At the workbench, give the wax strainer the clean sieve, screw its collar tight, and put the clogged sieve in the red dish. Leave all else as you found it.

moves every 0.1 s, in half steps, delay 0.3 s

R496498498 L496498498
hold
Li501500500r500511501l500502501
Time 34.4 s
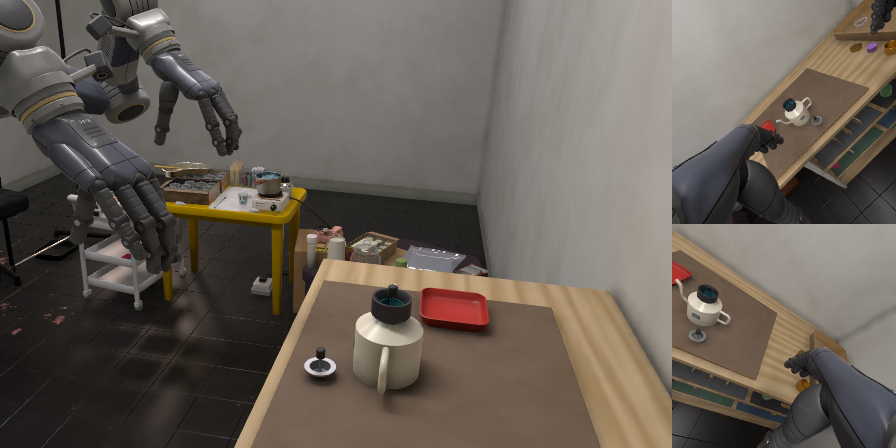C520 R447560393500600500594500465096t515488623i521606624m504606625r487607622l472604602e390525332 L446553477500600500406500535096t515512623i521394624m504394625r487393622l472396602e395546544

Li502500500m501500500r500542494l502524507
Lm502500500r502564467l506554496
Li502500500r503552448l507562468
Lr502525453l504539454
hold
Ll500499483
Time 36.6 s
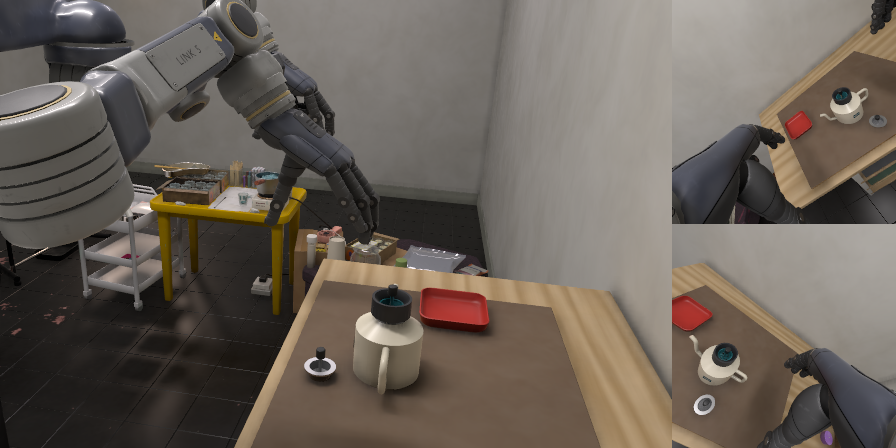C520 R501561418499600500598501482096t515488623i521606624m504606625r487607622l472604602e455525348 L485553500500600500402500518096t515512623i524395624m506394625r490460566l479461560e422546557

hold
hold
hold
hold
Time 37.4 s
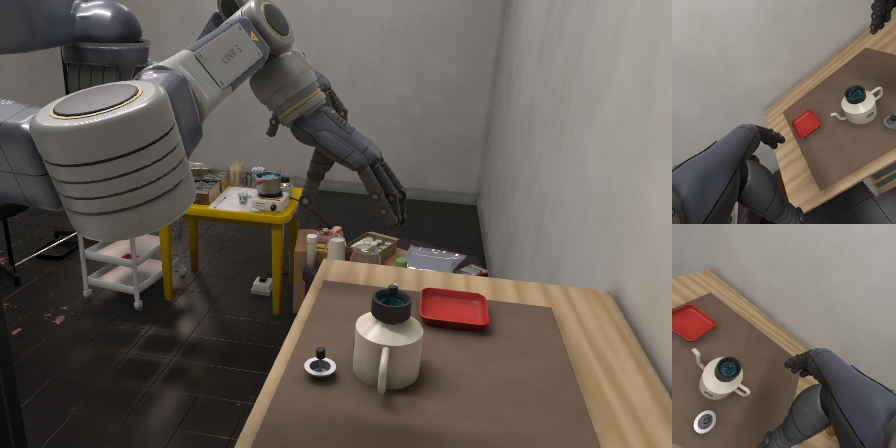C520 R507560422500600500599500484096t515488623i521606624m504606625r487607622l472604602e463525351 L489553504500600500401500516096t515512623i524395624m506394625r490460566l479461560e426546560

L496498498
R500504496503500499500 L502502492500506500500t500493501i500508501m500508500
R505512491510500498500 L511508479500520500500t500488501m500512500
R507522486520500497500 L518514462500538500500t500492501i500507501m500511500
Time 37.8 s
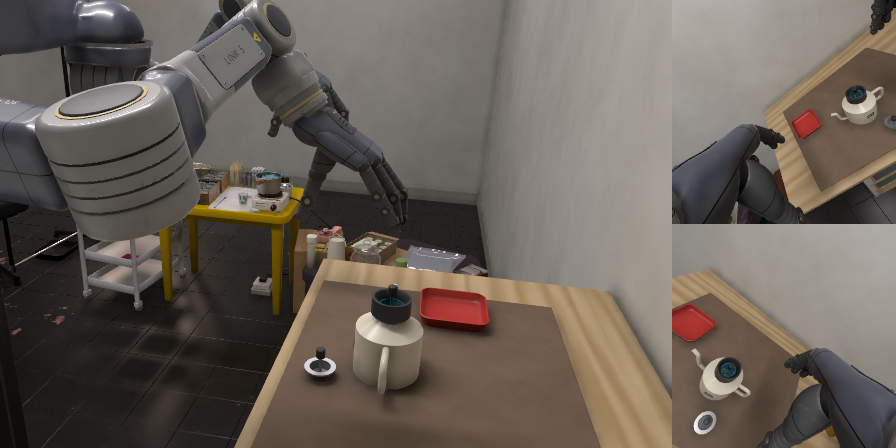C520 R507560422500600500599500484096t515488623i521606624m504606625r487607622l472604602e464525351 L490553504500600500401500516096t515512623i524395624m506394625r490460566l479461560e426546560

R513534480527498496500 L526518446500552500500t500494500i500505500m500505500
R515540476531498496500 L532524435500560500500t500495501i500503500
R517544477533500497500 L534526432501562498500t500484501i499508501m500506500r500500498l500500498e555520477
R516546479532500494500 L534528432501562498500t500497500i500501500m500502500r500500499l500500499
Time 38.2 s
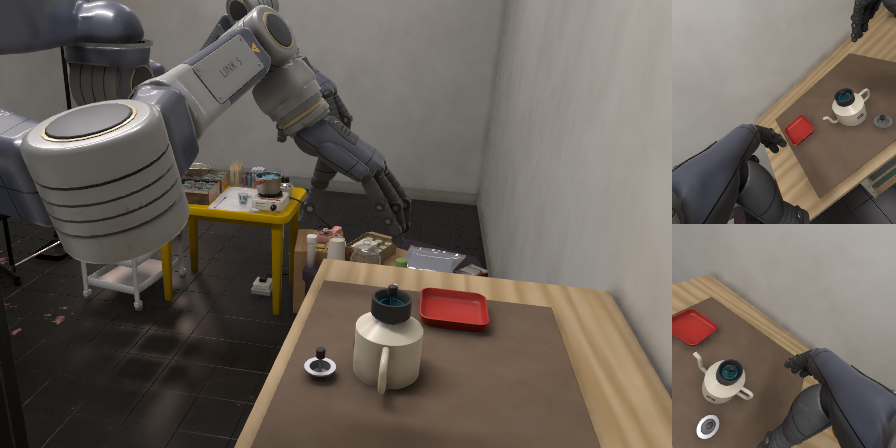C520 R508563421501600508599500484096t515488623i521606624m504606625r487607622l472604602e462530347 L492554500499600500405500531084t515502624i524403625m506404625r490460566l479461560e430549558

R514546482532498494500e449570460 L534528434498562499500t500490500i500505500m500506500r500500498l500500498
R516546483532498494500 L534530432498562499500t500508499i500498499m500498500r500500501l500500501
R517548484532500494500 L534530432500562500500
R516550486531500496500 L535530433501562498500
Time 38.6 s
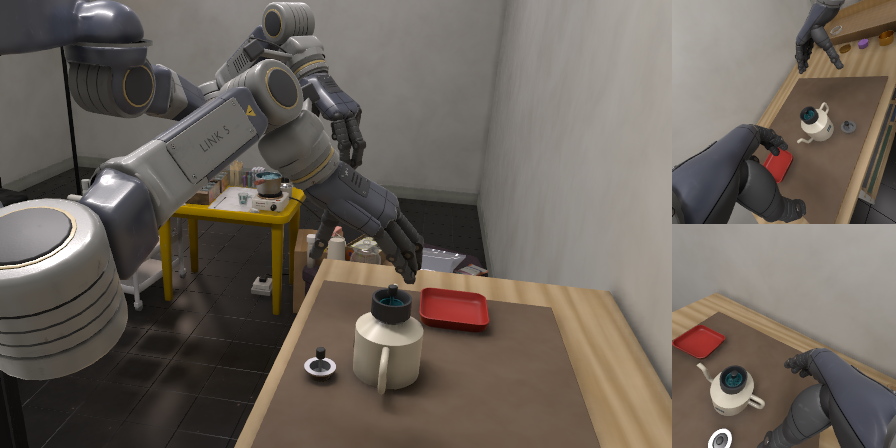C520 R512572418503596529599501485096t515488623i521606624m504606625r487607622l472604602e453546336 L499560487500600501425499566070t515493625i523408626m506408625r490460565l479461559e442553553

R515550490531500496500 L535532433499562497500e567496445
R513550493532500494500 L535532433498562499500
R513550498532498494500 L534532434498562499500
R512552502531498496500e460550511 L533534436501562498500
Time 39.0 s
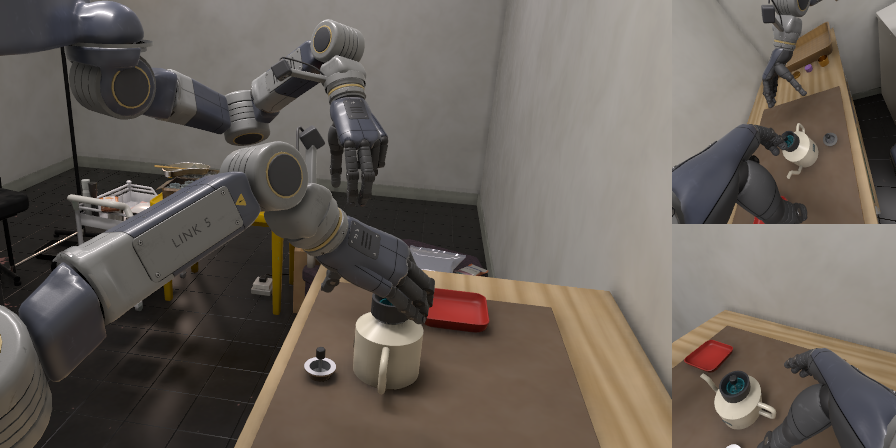C520 R517583415506584554599501487096t515488623i521606624m504606625r487607622l472604602e441562330 L509567470499600500470499596076t515499624i523407625m506408625r490460566l478461559e458555543

R512550507531500496500e468544515 L533536436501562498500
R510548512532500494500e472542519 L533538438499562497500
R506544519532500494500 L531540442499562497500
R503536520530500495500 L524538454498556499500
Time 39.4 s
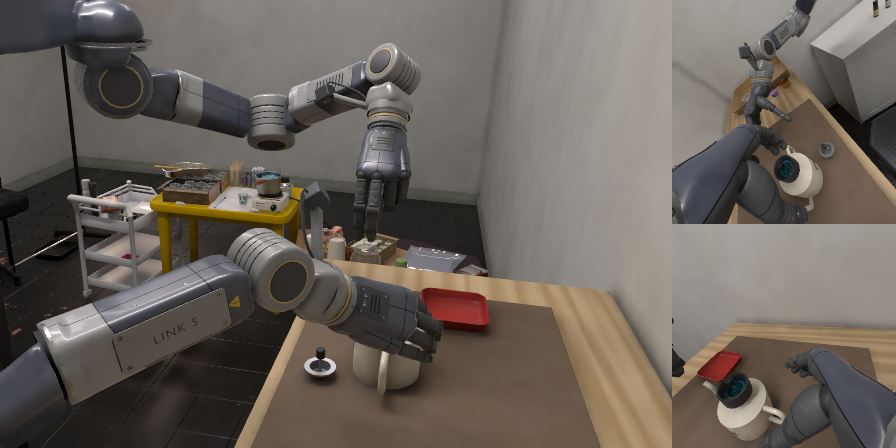C520 R520594415508568573599501488096t515488623i521606624m504606625r487607622l472604602e430575332 L517575455499600500518500598077t515500624i523407625m506407625r490460566l478461560e473553527

R501522519522500496500 L516534470500546500500
R499512515514500498500 L508526484501530498500
R498504508507500499500 L501512494499514497500
hold
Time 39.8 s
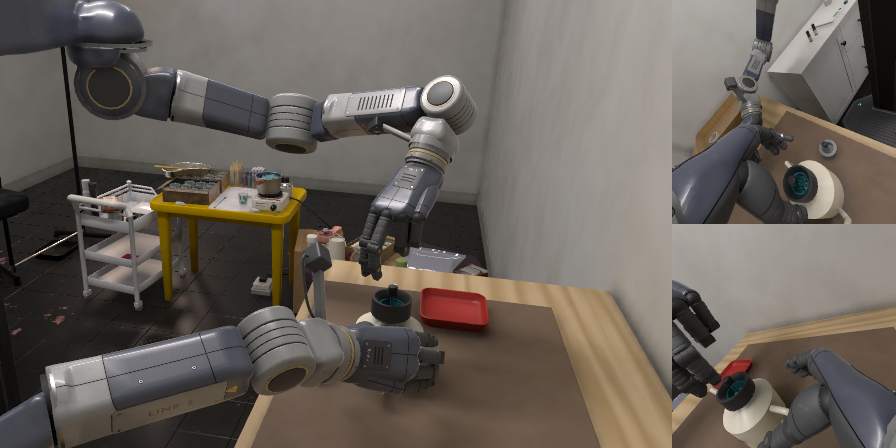C520 R523603419510548587599500488096t515488623i521606624m504606625r487607622l472604602e424584337 L524584443499600500560501580077t515500624i523407625m506407625r490460566l478461560e484549506

R496496503 L496498503
hold
hold
hold
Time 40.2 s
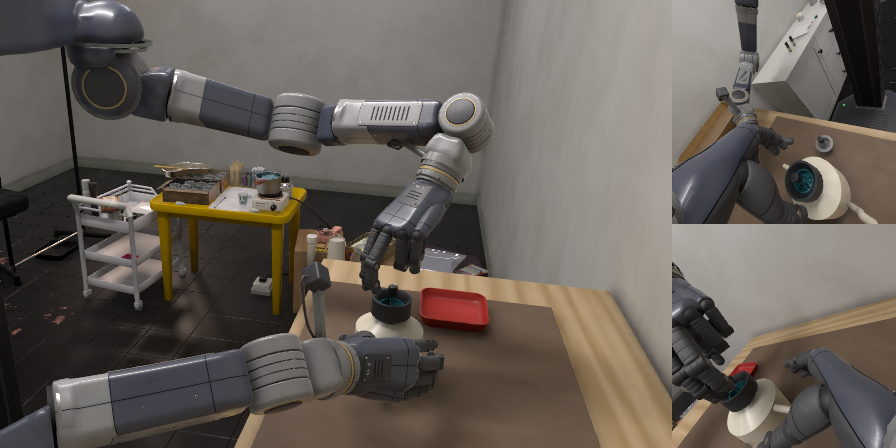C520 R523605421511542590599500488096t515488623i521606624m504606625r487607622l472604602e423587340 L525588440500600500571500570077t515500624i523407625m506407625r490460566l478461560e485548499

hold
L495498502
R495496502
hold
L497498501
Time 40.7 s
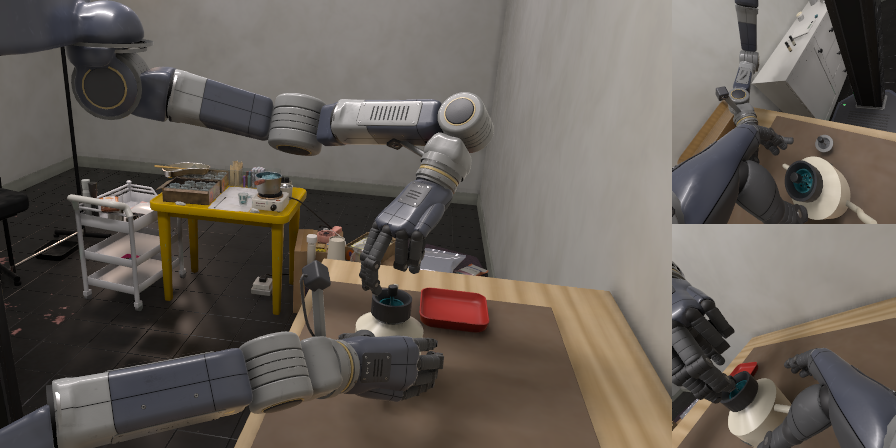C520 R523605421510542590599500488096t515488623i521606624m504606625r487607622l472604602e423587340 L525588440500600500571500570077t515500624i523407625m506407625r490460566l478461560e485548499

hold
R499500502 L497500501t500499500
R502508517 L499512502
R505518534e522498514 L499524502t500497500i500503500m500502500
R505524555 L500520500t500493501i500504501m500503500
R507528565 L500508500t500498500i500502500m500502500
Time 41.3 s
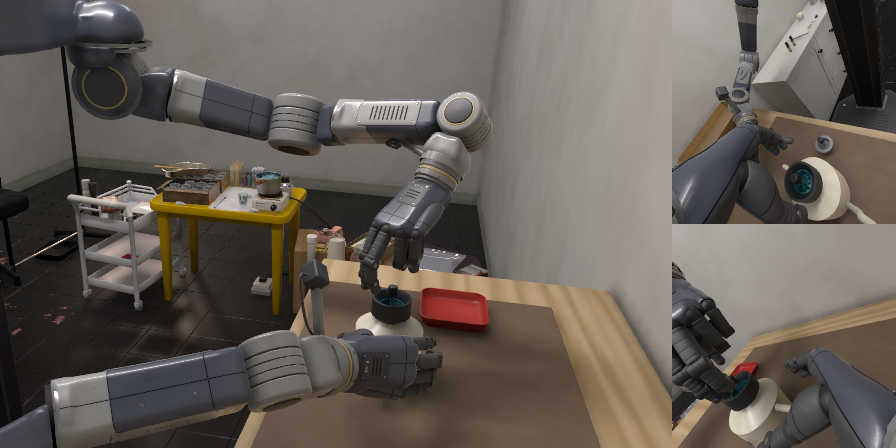C520 R523605422510542590599500488096t515488623i521606624m504606625r487607622l472604602e423587340 L525588440500600500571500570077t515500624i523407625m506407625r490460566l478461560e485548499

R504526561 L497514501
R502518544 L496528503
R499512527 L496528500
R498506512m500497500r500497500l500498501 L496520498t500497500i500504500m500503500e500504496
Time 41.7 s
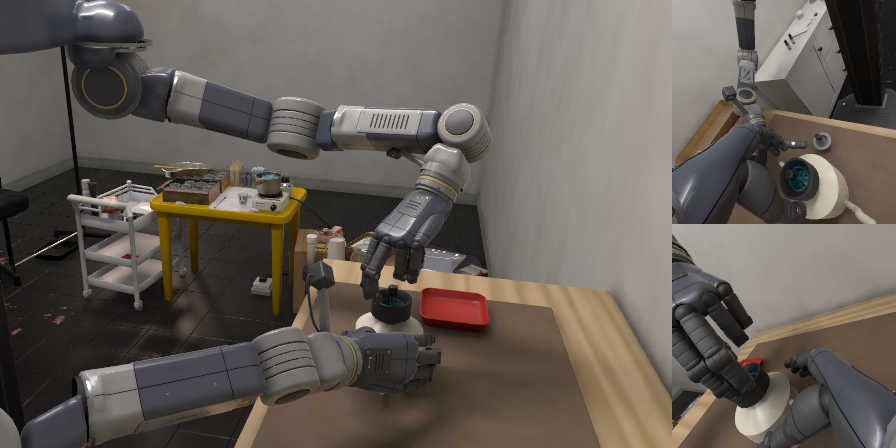C520 R524610432510542590599500489096t515488623i521606624m504606625r487607622l472604602e428588345 L525592440500600500571500570070t515495625i523410626m506410625r490460566l478461560e485550499

R497500505m500488500r500488500l500491504 L498512499t500488500i500512500m500512500e502496496
Rm500488500r500488500 L497506501t500488500i500513500
Rt500508502i500495501m500501500r500498500l500499501 L496502503t500489500i500512500m500512500
Rt501527505i499486504m500499501r500504500 Lt500498500i500499500m500499500
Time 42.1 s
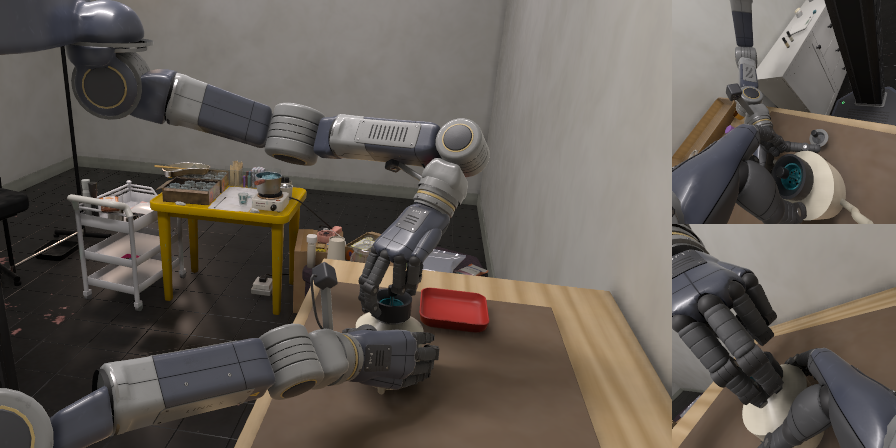C520 R525613439510542590599500488096t515486622i521607624m504606625r487606622l472604602e431589349 L525597440500600500571500570071t515496624i523410625m506410625r490460566l478461560e484552499

Rt501545504i499479504m500493501 Lt501483498i500506499m500504498r500500498l501500498
Rt502547501i499476504m500487501r500494501 L497500501t503466492i499514498m500512496r500500497
Rt502548500i500470504m500482500r500494501l500499501 L497500501500498500500t505457487i499519496m500518494l501500497
Rl500496502 L497498501500486500500t505459488m500517495r500500497
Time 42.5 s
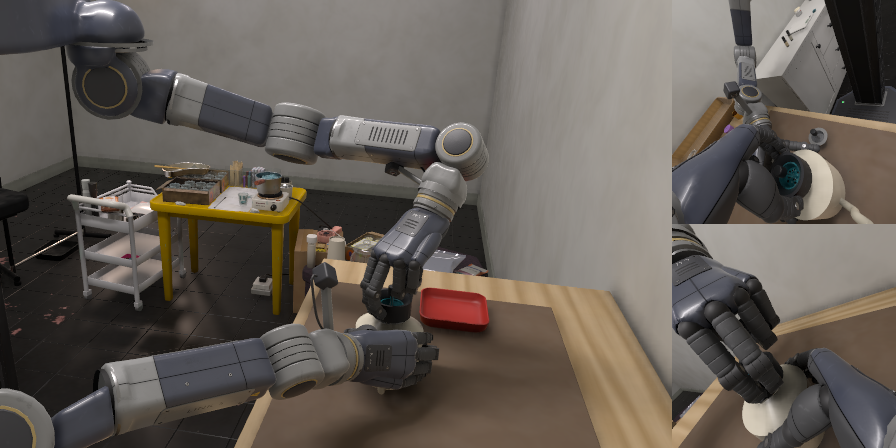C520 R525613439510542590599500488096t515490624i521604625m504602625r487600622l472600605e431589349 L525598440500600500571500570053t515489625i523421626m506421626r490460566l478461560e484552499

L496498500500468500500t505456486i498524495m500522494r500500497l501500497
L496500500500436500500
L497500501500406500500t509458486i497522495m499521494r500500497l500500498e459544582
L497500501500394500500t512462489i497518496m499518495l500500498
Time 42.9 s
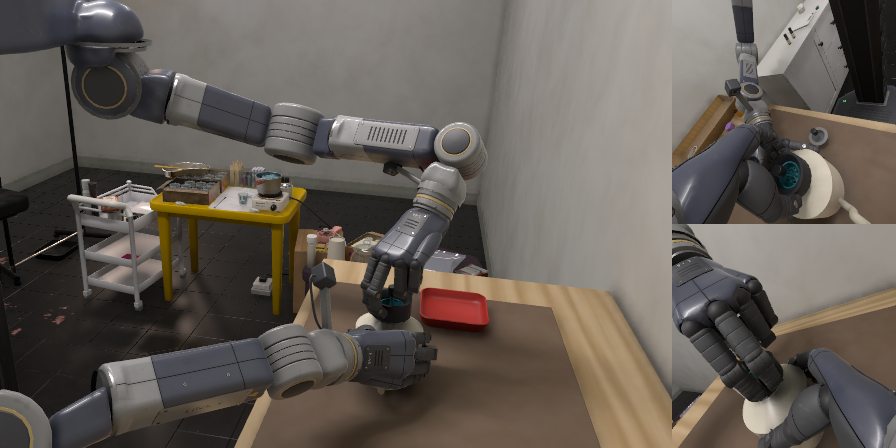C520 R525613439511542590599500488094t515494625i521603625m504602626r487599622l472599605e431589349 L525599441500600500569499572050t514486624i524421625m506421624r490460563l479461557e484553500

L497500501498394499500t512468492i497515497m499515496r500499497l500500498
L496500500498398499500t510473494i498513498m499512497l500499498
L494500499500402500500t507474495m499512498r500499498e465538524
L494500499500402500500r500499498l500499499
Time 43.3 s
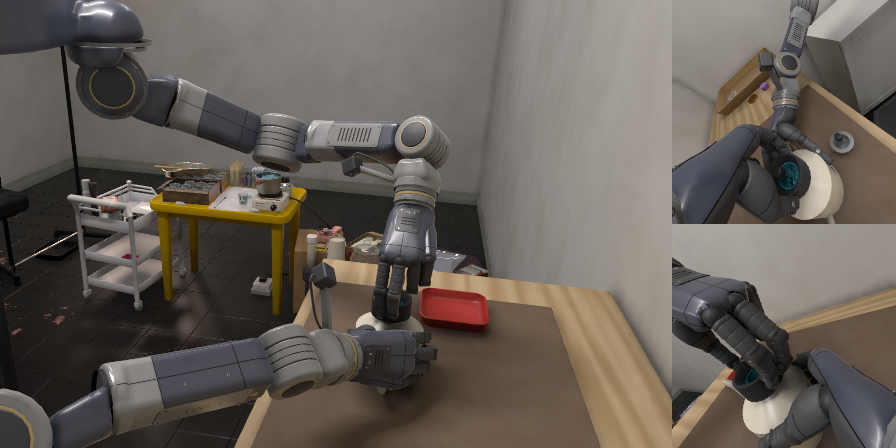C520 R525613439510542590599500488094t515494625i521603625m504602626r487599622l472596607e431589349 L525598441500600501512499599049t511486624i525422625m507422625r490460560l479461554e476561516

L494500499500404500500t506471494i498516498m500513497l500499499
L492500498500404500500t506469493i498517497m500515496r500499499
L493500496500400500500t505466491i498520496m500516495r499498499l500499499
L493500496502396501500t505462490i498522496m500518495
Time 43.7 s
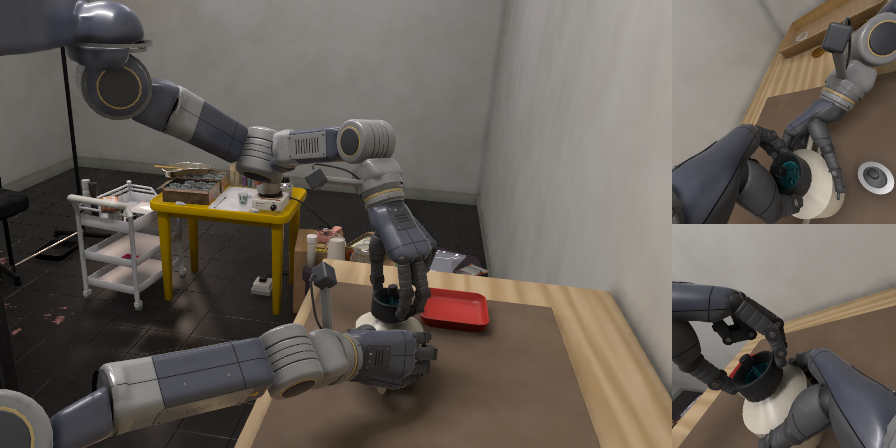C520 R525613439510542590599500489094t515494624i521603625m504601626r487599622l472596607e431589349 L526598441500600500440500580050t515486624i524421625m505422625r490459557l478460552e468569523

L496500495502392501500t505462489m500519495e539498417
L496500495502390501500e546480409
L496500495502388501500
L496500495502392501500t505464490m501518495e534472400
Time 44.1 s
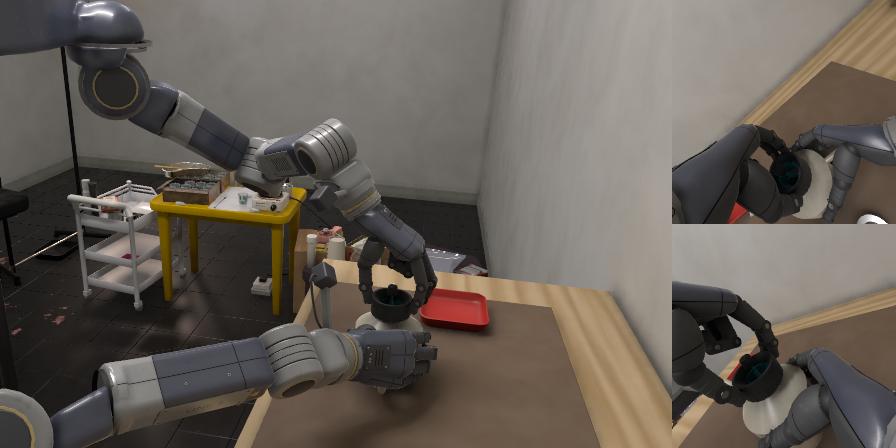C520 R525613439510542590599500489094t514493624i521603625m504601626r487599622l472596607e431589349 L525598441500600500401500516049t516485624i523420625m505421625r490457556l478458551e470572514

L495502493502408501500e550416436
L494502495502420501500t505466491i499521496m501517495e555378456
L495500497501420503500t505467491e539382451
L496500498501408503500i498521496e524394429
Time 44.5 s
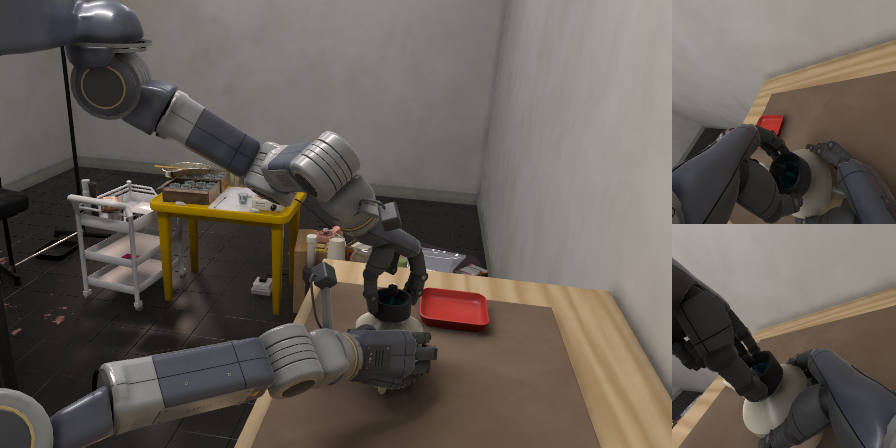C520 R525613439510542590599500489094t514494624i521603625m504601626r487599622l472596607e431589349 L525598441500600499416499445049t515485624i523420625m505421625r490457556l478458551e478568495

L497500496501402503500t503477496i498514498m500512498e510414421
L497498496500420500500t500493500i499504500m500503500e500444435
Rt502546500i499473504r500495501 L499498497498452499500t500501500i500499500m500499500e498468461
L498500499499496502500t500502500i500498500m500498500
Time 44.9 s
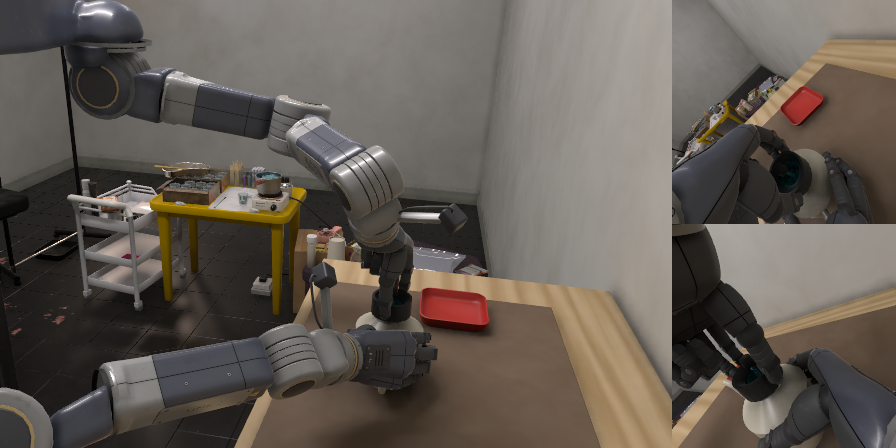C520 R525613439510542590599500489094t514494624i521603625m504601626r487599622l472596607e431589349 L525598441500600500476501403049t516485624i524420626m506421625r490457556l478458551e487543484

L496500498499536502500t500503500i500497500m500497500
L497498501499572502500t500505500i500497500m500497500e505476541
L499498502500598500500t499510500i500491500m500491500r500501502l500501501
L498498504500608500500t499507500m500491500r500502506l501502505e500462572
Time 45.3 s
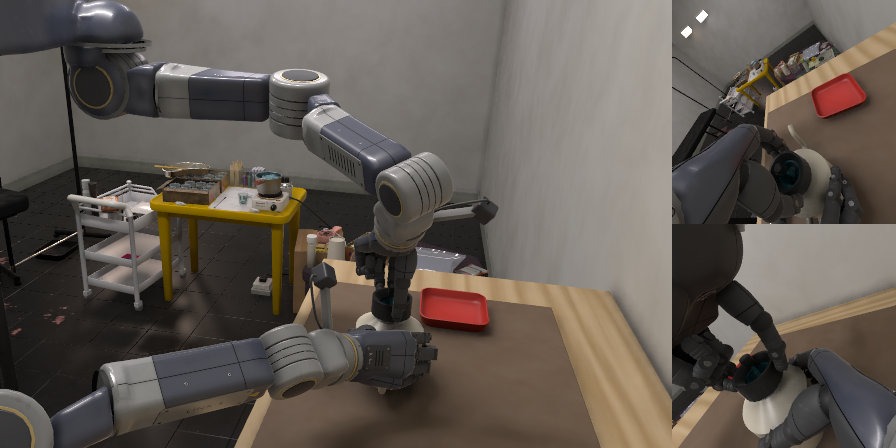C520 R525613439510542590599500489094t515494625i521603625m504601626r487599622l472596607e431589349 L525598440500600500511500401054t516487624i524417626m506419625r490457556l478458551e487535476

L496498503500608500500i500497500m500495500r500502504l500502504
L496498503500608500500i500502500m500501500r500501507l501501506e488468587
L497498501500608500500t500499500i500503500
L497498501499608502500t500499500i500502500r500501505l501500504e474480597
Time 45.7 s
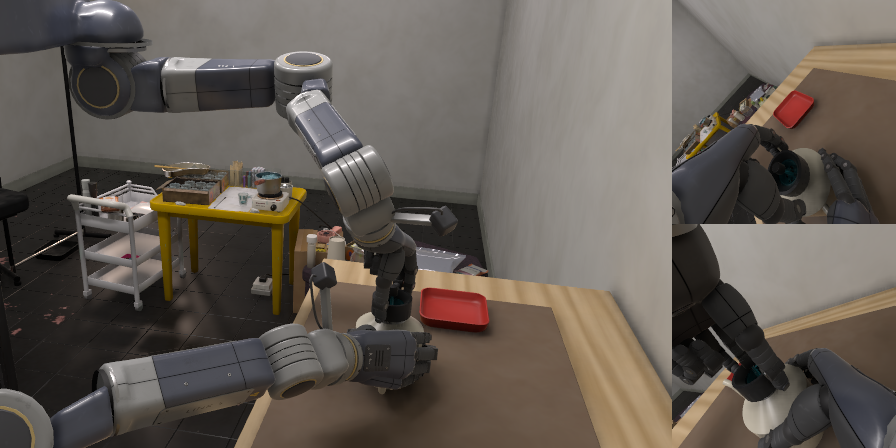C520 R525613439511542590599500488094t515494624i521603625m504601626r487599622l472596607e431589349 L525598440500600500446500416070t515495625i524409626m506410626r490458558l478459552e488529489

L497498501499608502500r500500502e467480593
L497498501500600500500
L498500499500590500500e470482557
L498500499497578501500
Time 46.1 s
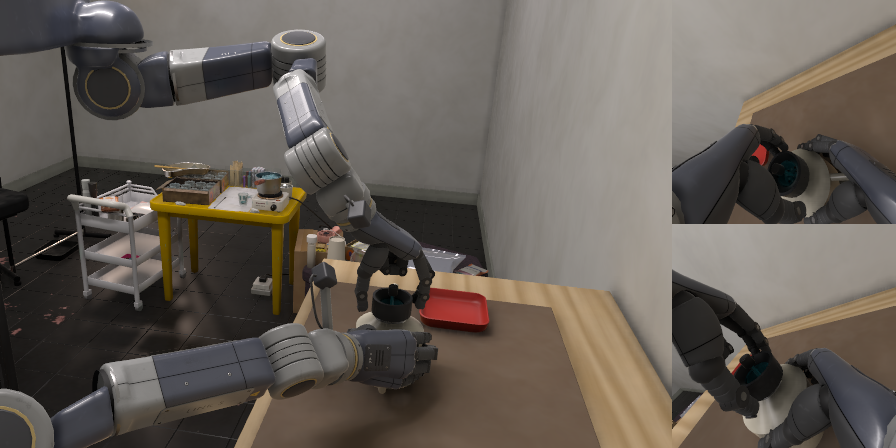C520 R525613439510542590599500488094t515494624i521603625m504601626r487599622l472596607e431589349 L525598440500600500401500483069t515495625i524411626m506411626r490459565l479461558e484523510

L500498500497566501500e483492527
L501498498497558501500
Rt501545500m501482500 L503496499498556499500
L500498500500558500500
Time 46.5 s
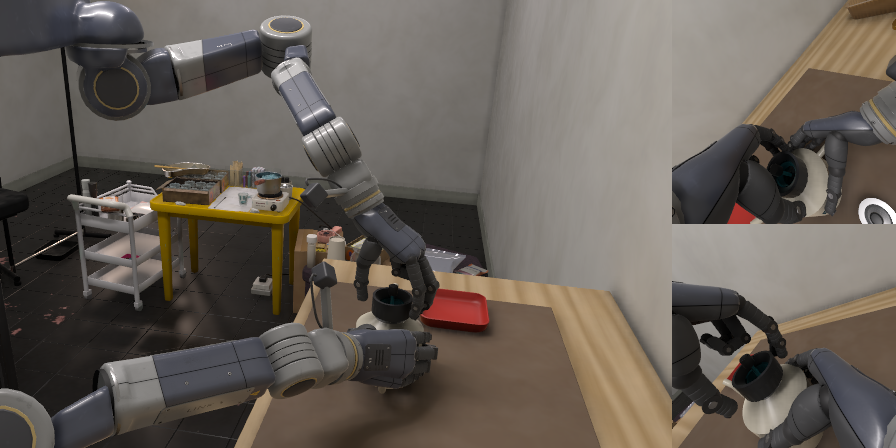C520 R525613439510542590599500488094t515494625i521603625m504601626r487599622l472596607e431589349 L524599441500600501414499551069t515495625i524411626m506411626r490459566l479461559e477519523

L500498500500560500500e498590517
L498498499500562500500e497610505
L497500501501568498500e502608483
L497500501501582498500e515584454
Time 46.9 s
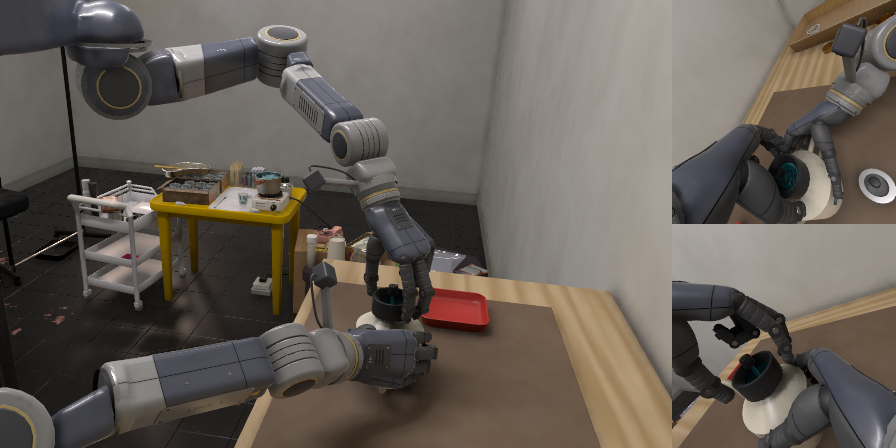C520 R525613439510542590599500488094t515494624i521603625m504601626r487599622l472596607e431589349 L525598441499600501444499583069t515495625i524411626m506411626r490459566l479461559e475525528

L496502498500594500500
L496500498500604500500
L496498498501604498500t500497500i500503500m500504500e549482394
L496498498500582500500t500489500i500511500m500512500
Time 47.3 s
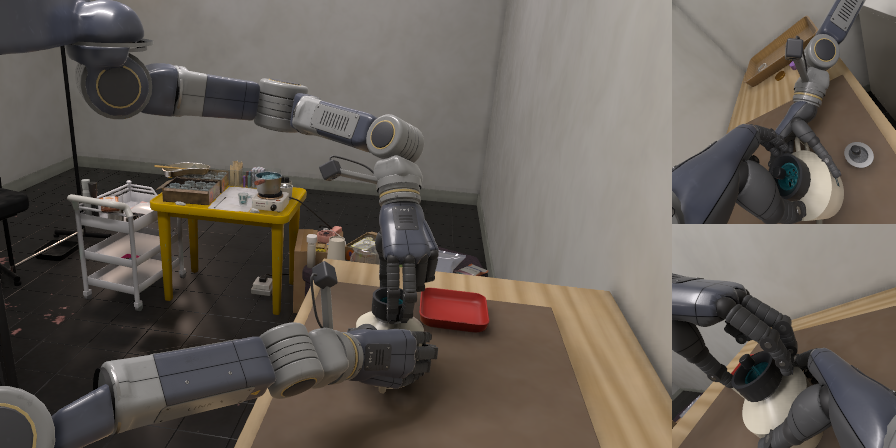C520 R525613439510542590599500488094t515493624i521603625m504601626r487599622l472596607e431589349 L525598441500600500485500599069t515495625i524411626m506411626r490459566l479461559e476546525

L498496499500552500500t500489500m500512500
L499496502501510498500t499500500i500501500m500500499
L497498501501468498500t500491500i500499500m500500499r500500499l500500499
L497500501503428499500t501475496i499506499m500507497r500500497l500500498e473512576
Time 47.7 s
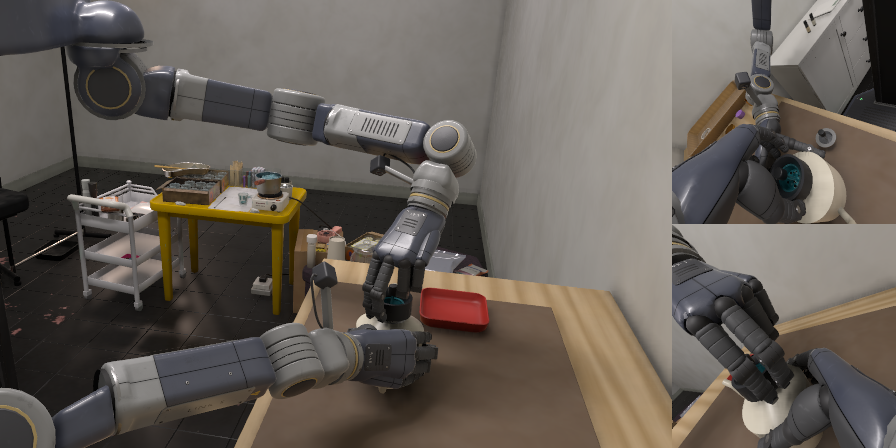C520 R525613439510542590599500489094t515493624i521603625m504601626r487599622l472596607e431589349 L525598440499600500561501579062t515492625i524415626m506416626r490459566l479460559e484546506

L497500501503404499500t503459490i498517497m500517495l501500497
L494498499500400500500t504459488i498517497m500516495r500500497e457504590
L495496497498402499500t506455485i498523495m500522494r500500497l501499498
L495496497498410499500m499523494l500500498
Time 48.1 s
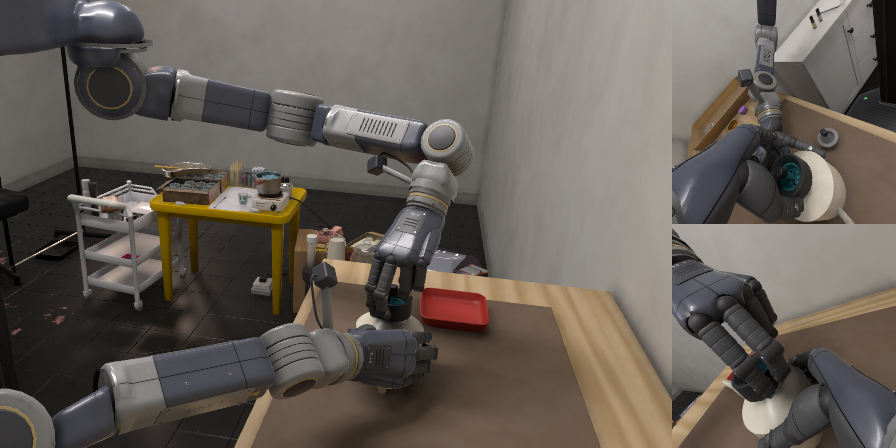C520 R525613439510542590599500489094t515493624i521603625m504601626r487599622l472596607e431589349 L525598440500600500553500585056t514490625i524419626m506419625r490459565l479460559e482547512

L495498497499422497500t507458486i498522495m499522494r500500497l500500498e483466536
L494498495501428498500t507462489i498519496m500520495l500500498e495462518
L496498495500428500500t506470493i499515498m501515497r500499497l500499498e502468505
Rt501544500 L495498497500428500500t505476496i499511499m501512498l500499498
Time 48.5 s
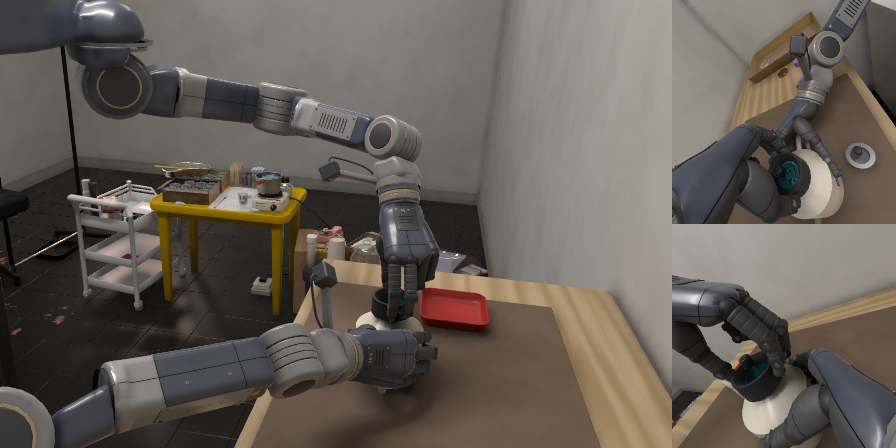C520 R525613439510542590599500489094t515493624i521603625m504601626r487599622l472596607e431589349 L526598441500600501481499598049t512485624i524421625m506421624r490459562l479460556e474546528

L493498496500430500500t505481497i499509499m500510498r500499498l500499498
L494498495500424500500t504486498i499507499m500508498r500499498l500499498
L494498495500414500500t505487498
L494498495501406498500t505480497i498510499m500512498r500499499e537508429
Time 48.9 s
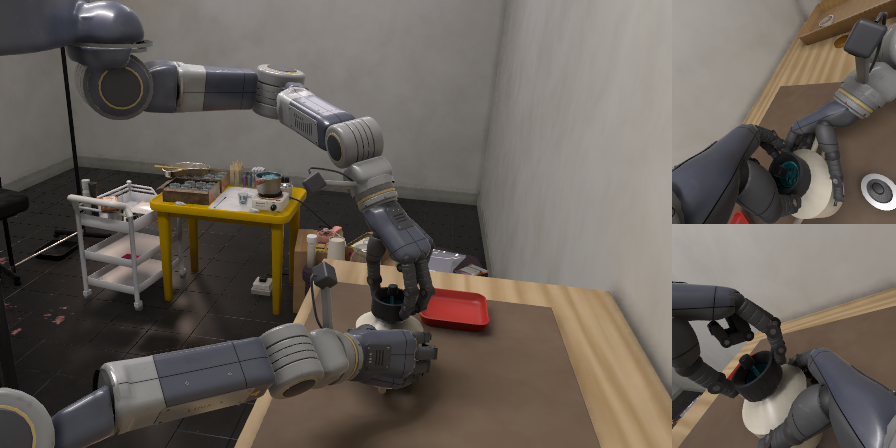C520 R525613439510542590599500489094t515493624i521603625m504601626r487599622l472596607e431589349 L525598441500600501427499569050t513486624i524421626m506421625r490459558l478459553e474539530

Ri500475503 L496498495501398498500t505470493i498516497m500517496e541504413
L496498495501392498500t506458487i498523495m500523493
L496496495501390498500t506457486i498523495e532518392
L497496494500390500500t505458487r500499500
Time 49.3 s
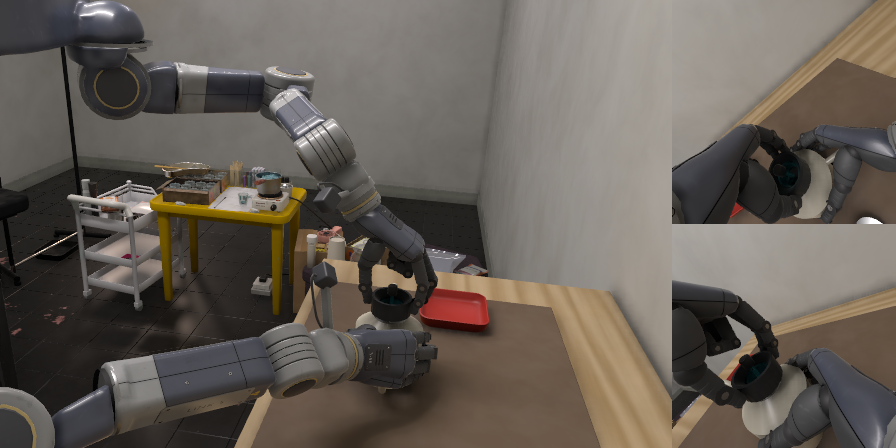C520 R525613439510542590599500489094t514493624i521602625m504600626r487598622l472596607e431589349 L525598441499600500401499511051t514486624i524420625m506421625r490458556l478458551e480539521

L496498495500390500500t505461488i497521496m500521494e516498396
L495498497502390501500t505465491i497518497m500519495e513460398
L496498498502390501500t504470493i498516498m500516496e506450402
L497498496501398498500t502481497i499510499m500510498e498462418
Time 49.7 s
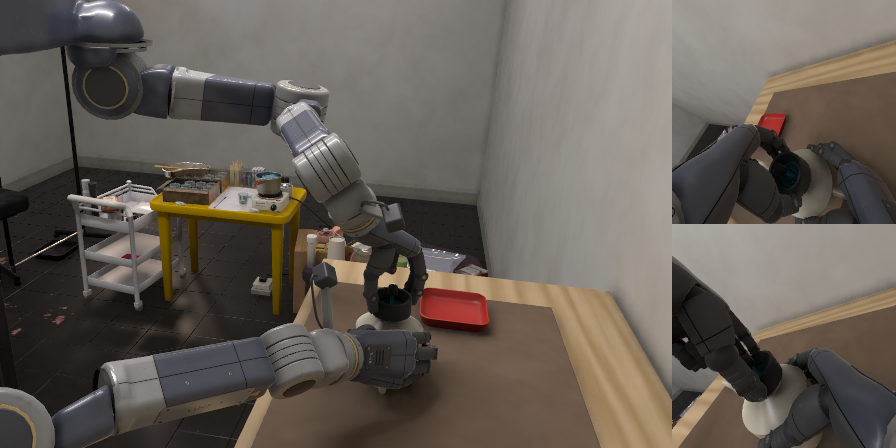C520 R525613439510542590599500489093t514493624i521602625m504601626r487598622l472596607e431589349 L525598441500600500425500434049t514485624i524421625m506421625r490458556l478458551e486543499

L497496496501424498500t499495500i500503500m500503500
L498496499500452500500t499501500i500499500m500499500e494502463
L498498499498476499500t499502500i500498500m500498500
Lt499503500i500497500m500497500
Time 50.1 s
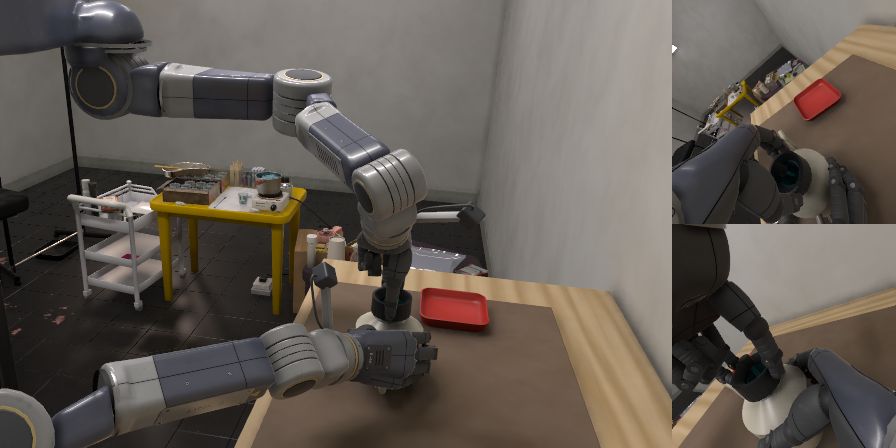C520 R525613439510542590599500489093t514493624i521602625m504601626r487598622l472596607e431589349 L525598441500600500496500400050t516485624i525420626m506421625r490457556l478458551e488535480

Lt500506500i499496500m500496500r500501501l500500501
Lt500510500i499491500m500490500r500502503l500502504
Lt500507500m500493500r500501503l500501503
Lt500503500i500497500m500497500r500501506l501502505
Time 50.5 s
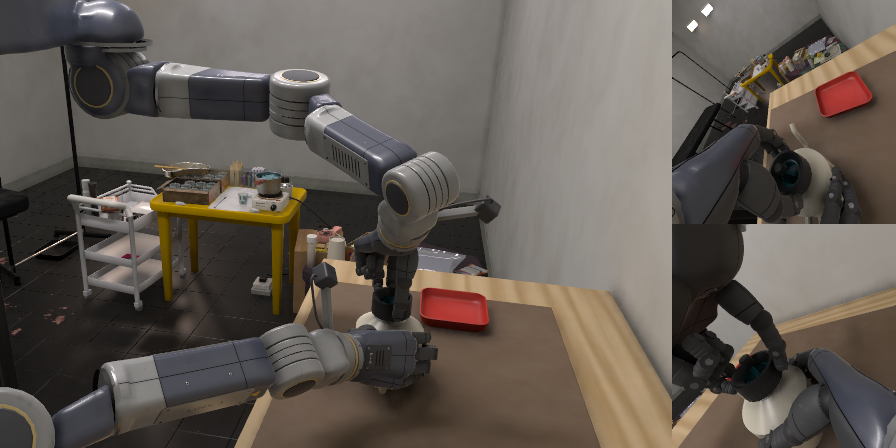C520 R525613439510542590599500489093t514493624i521602625m504601626r487598622l472596607e431589349 L525598440500600500519500402055t515487624i525417626m506418625r490457556l478458551e487535475

L500498504i500503500r500501505l501500503
Lr500500504l500500503
Lr500500502l500500502
Lr500500502
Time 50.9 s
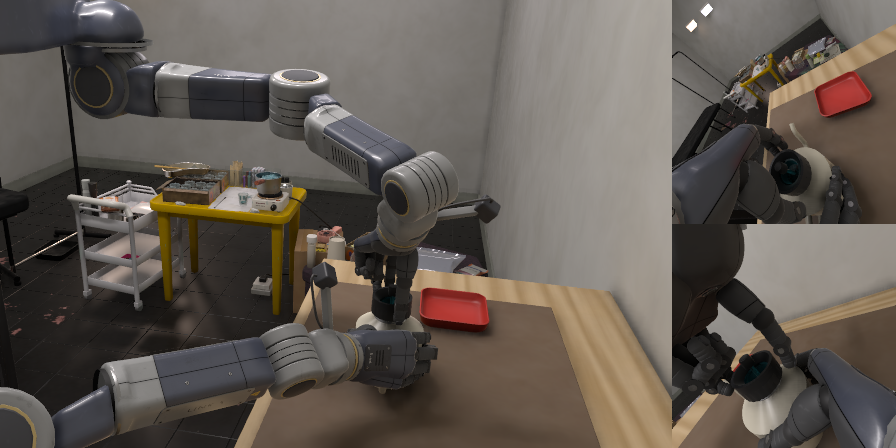C520 R525613439510542590599500489093t515493624i521602625m504601626r487598622l472596607e431589349 L525598440500600500519500402072t515496625i524408626m506410626r490459560l478460555e487535475

hold
Ll501500501
L497498501500514500500r500500501
Rt501543501 L497498501500534500500
L498498504500562500500e506480535
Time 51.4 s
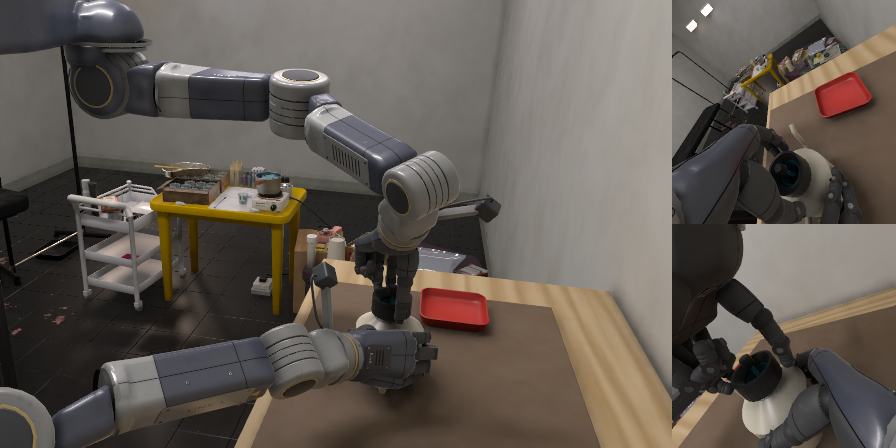C520 R525613439510542590599500488093t515493624i521602625m504601626r487598622l472596607e431589349 L525598441500600500519500402069t515495625i524412626m506411626r490459565l478460558e487535476

L498498504500590500500
L498500504500604500500l500501501e501468571
L498500504500608500500
L496498503500608500500e490464583
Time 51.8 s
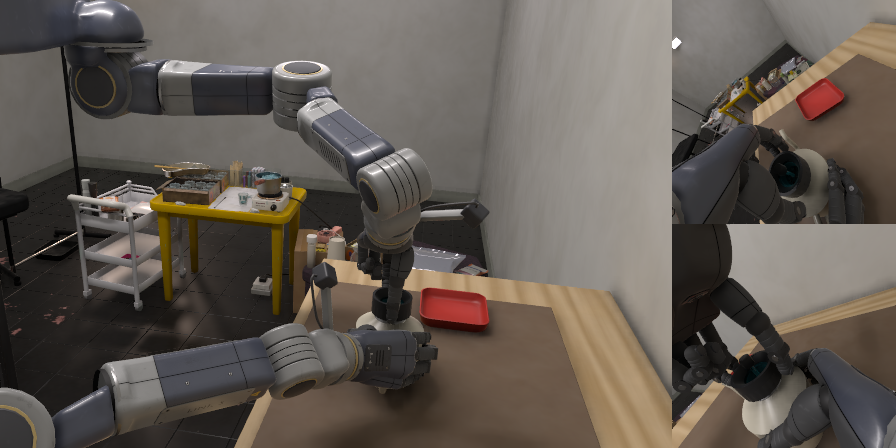C520 R525613439510542590599500488093t515493624i521602625m504601626r487598622l472596607e431589349 L525598441500600500492500400069t515495625i524412626m506411626r490459566l479460559e488533480

L497498501500608500500
L497500501500608500500e477478592
L496500500499608502500
L497498501499602502500e466490586
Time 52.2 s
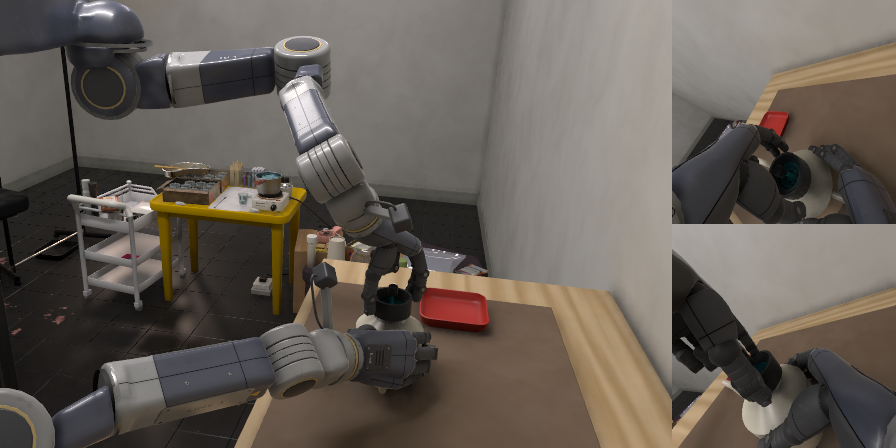C520 R525613439510542590599500488093t515493624i521602625m504601626r487598622l472596607e431589349 L526598441500600500415500447069t515495625i524412626m506411626r490459566l479461560e487525497

L498498499498594499500e467484566
L498498499498584499500e472482549
L498498499497570501500
L502498501499560502500
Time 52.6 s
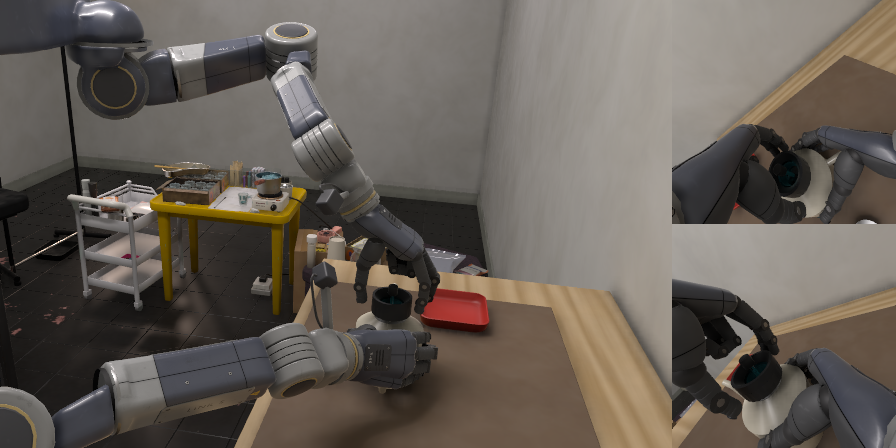C520 R525613439510542590599500488093t515493624i521602625m504601626r487598622l472596607e431589349 L525598441500600501403499524069t515495625i524412626m506411626r490459566l479461560e481521518

L503498499500556500500
L501498498498558499500
L498498499498560499500e498582517
L498498499500562500500e500598504
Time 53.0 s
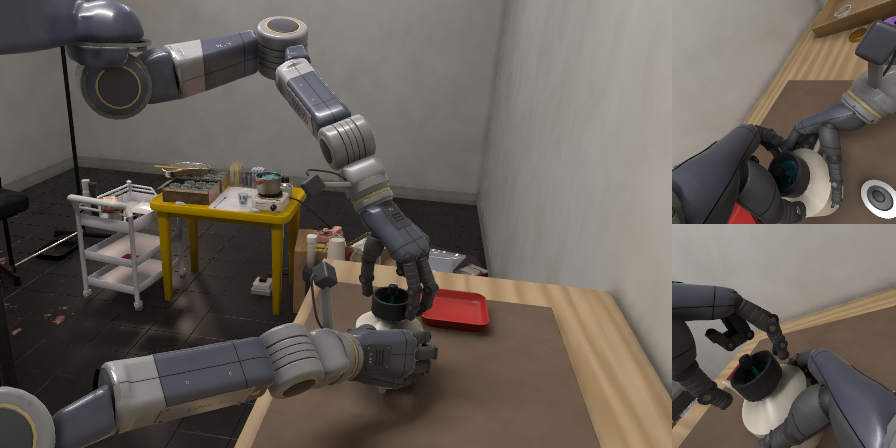C520 R525613439510542590599500488093t515493624i521602625m504601626r487598622l472596607e431589349 L525598441500600501428499570069t515495625i524412626m506411626r490459566l479461560e476519526

L498500499500566500500e503606486
L496500498500578500500e511596461
Rt502543501i499476504m500482501r500495501 L497500501501592498500
L497500501501602498500
